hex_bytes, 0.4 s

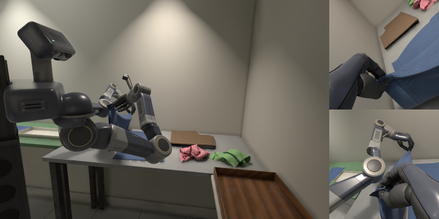R -283 195 1002, -84 53 5, 5 0 100, 0, tips 15 44 122, 23 58 126, 4 57 126, -12 50 122, -28 52 109. L -258 326 1381, 17 99 2, -98 17 10, 0, tips 15 -45 122, 16 -59 126, 4 -57 125, -13 -51 122, -27 -54 110. Base. Camera 1259, 0 21 98, 100 -2 0

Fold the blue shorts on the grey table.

8EC81688280A828813FFF8008008008008008008008008008008008008008008007F888C7B7806819816FFF800800800800800800800800800800800800800800800800800800
